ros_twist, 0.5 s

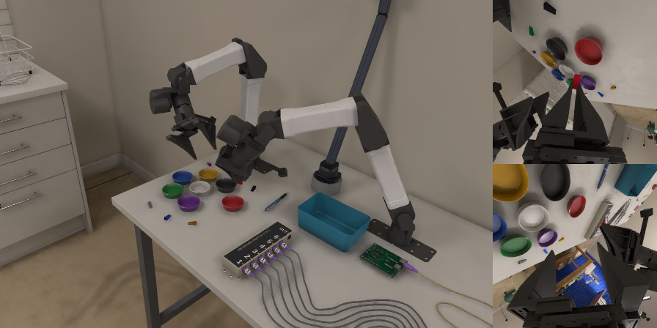R 313 -266 146, 22 71 -66, -49 67 56, 75. L 317 -112 117, -2 -64 -77, 79 46 -40, 9. Camera 1023 598 760, -62 -60 -51, -71 71 4

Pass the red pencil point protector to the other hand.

right_twist: {linear: {x: -0.001, y: -0.008, z: 0.000}, angular: {x: -0.03, y: 0.00, z: -0.01}}
right_gripper: {position: 0.075}
left_twist: {linear: {x: -0.013, y: -0.048, z: -0.086}, angular: {x: 0.62, y: -0.27, z: -0.11}}
left_gripper: {position: 0.004}
